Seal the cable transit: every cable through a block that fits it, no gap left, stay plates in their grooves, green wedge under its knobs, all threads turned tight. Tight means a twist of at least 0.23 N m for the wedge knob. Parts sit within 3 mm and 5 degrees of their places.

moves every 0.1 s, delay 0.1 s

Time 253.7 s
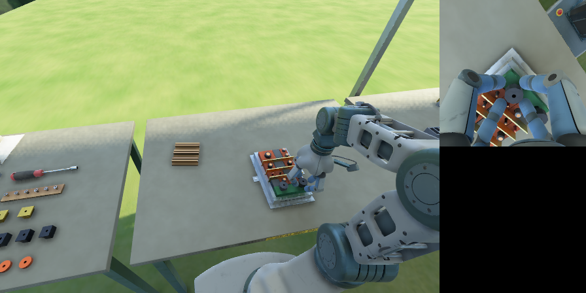C546 R573641348500600500410500457038t500471657i528500657m500528658r472500657e572549282

R500500500501443500500
R500499500501455500500
R500499499500477500500
hold
hold
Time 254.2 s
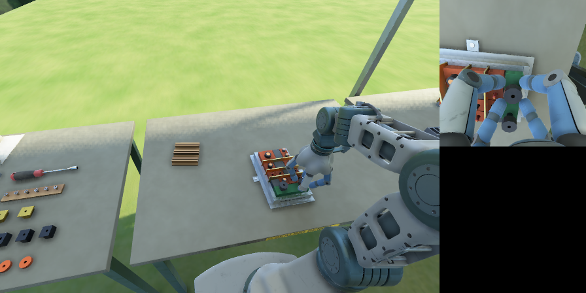C546 R573641348500600500452500412038t500471657i528500657m500528658r472500657e573549281

R500500500500502500500t500505500i496500500m500494500r504500500
R500500500500505500500
R500500500500510500500t500505500m500494500
R500500500500517500500t500504500i496500501r504500501
R500500501500532500500t500502499i498500499m500496498r502500499e502500500
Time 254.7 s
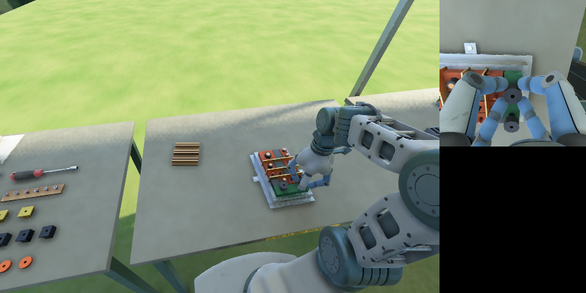C546 R573641348500600500440500420027t500477658i524500657m500523658r476500657e573549281

R500500501500548500500t500505497i493500496m500491495r508500496
R500500500500556500500t500508496i487500493m500483492r514500493
R500500501500557500500t500510496i485500493m500481491r516500492
R500499501500557500500t500509496m500482491
R500499501500558500500
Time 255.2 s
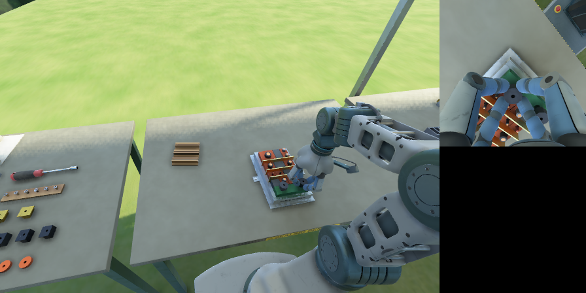C546 R572641348500600500400500492023t500479656i521500656m500522657r478500656e572549281

R500499501500558500500
R500499501500558500500
R500499501500557500500e499500501
R500499501500557500500
R501499501500557500500
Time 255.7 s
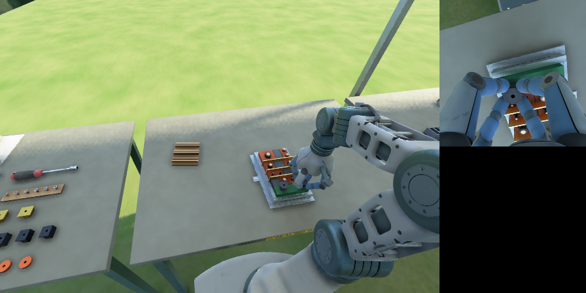C546 R572641348500600500452500588023t500479656i521500656m500522657r478500656e571549281

R501499501500558500500
R501499501500558500500
R501499501500558500500
R501499501500558500500
R501499501500558500500e495501500
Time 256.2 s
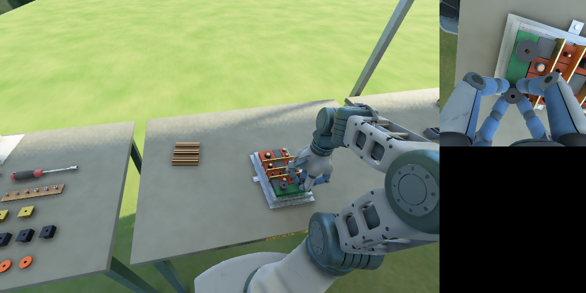C546 R572641348499600500552500586023t500479656i521500656m500522657r478500656e567549281

R501499501500557500500
R501499501500557500500
R501499501500558499500
R501499501500558499500
R501499501500558500500e491501501
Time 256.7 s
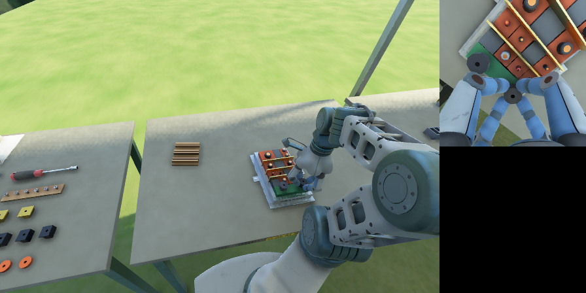C546 R572641348500600500600500499023t500479656i521500656m500522657r478500656e563550281

R501499500500557500500
R501499500500557500500
R501499500500558500500
R501499500500558500500
R501499500500554499500e487502503
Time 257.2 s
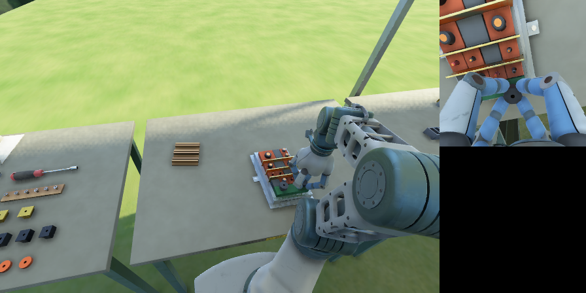C546 R572642348499600500558501419023t500479656i521500656m500522657r478500656e558551282

R501499500500534499500
R501499500500513500500
hold
hold
R501499500500494500500t500507497i491500496m500487494r511500495
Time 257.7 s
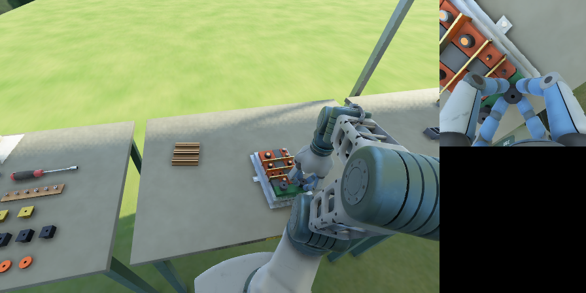C546 R572642348500600500521500402023t500479656i521500656m500522657r478500656e554551283

R501499500500485500500t500502499i497500499m500495498r504500499
R501499500500468500500t500499500i501500500m500501500r499500500
R501499500500451500500t500497500i503500500m500503500r497500500
R500500500500442500500t500496500i504500500m500504500r496500500e517498497
R500500500500441500500t500497500i503500500
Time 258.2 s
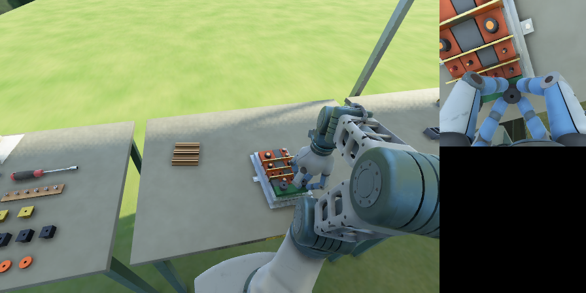C546 R573641348500600500568500426028t500477656i522500656m500524657r475500657e557551282

R500500500500442500500
R500500500500442500500t500499500i501500500m500502500r500500499
R500500500500442500500t500499500i502500500r500500499
R500500500500442500500t500498501i503500501m500502500r499500501
R500500500500442501500t500498501
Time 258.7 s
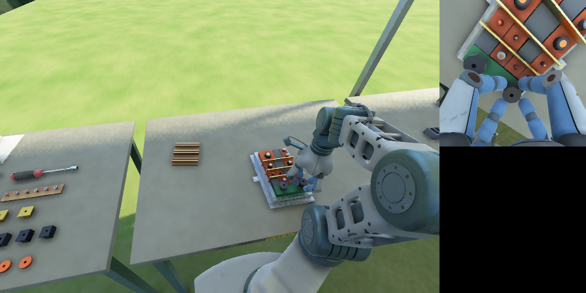C546 R573641348500600500597500523034t500474657i526500656m500527657r474500656e563550281

R500500500500442501500i502500501
R500500500500442500500r499500500
R499500500500442500500t500499500e511498500
R499500500500442500500
R501500499500442500500
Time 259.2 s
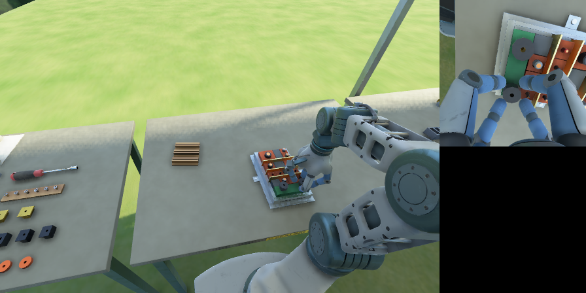C546 R572641348500600500518500598037t500472657i528500657m500528657r472500657e569549281

R500500500500442500500
R500500500500442500500
R500500500500442500500
R500499500500442500500
R500500500500442500500
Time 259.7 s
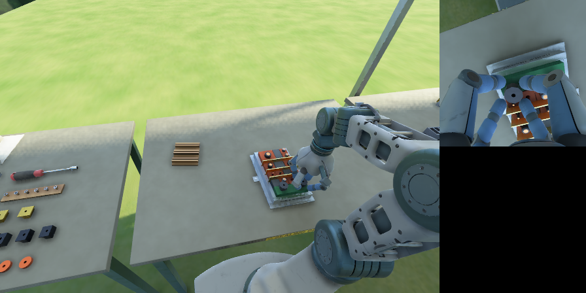C546 R572641348500600500431500572038t500471657i528500657m500528657r472500657e571549281

R500500500500442500500
R500500500500442500500
R500500500500442500500
R500500500500442500500
R500500500501442500500
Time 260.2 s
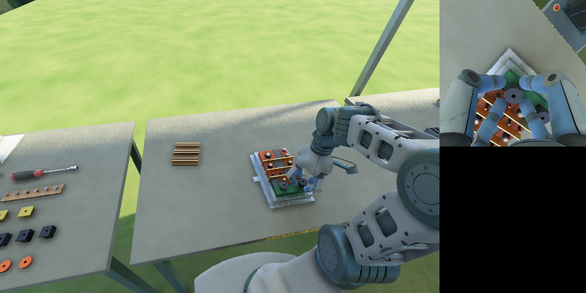C546 R573641348500600499403500475038t500471657i528500657m500528657r472500657e572549282

R500500500501442500500
R500500500500446500500
R500500500500465500500
R500500500
hold
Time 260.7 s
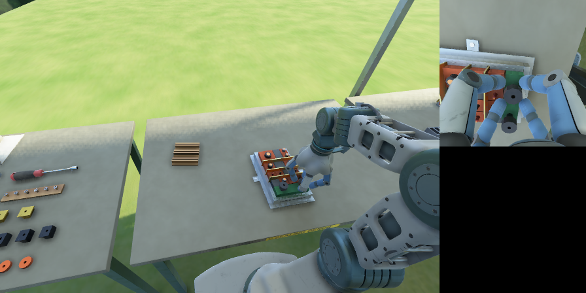C546 R573641348500600500454500411038t500471657i528500657m500528657r472500657e573549281

hold
R500500500500502500500t500505500i496500500m500495500r504500500
R500500500500505500500
R500500500500510500500t500505500i496500500r504500500
R500500500500516500500t500504500i496500500m500496500r504500500
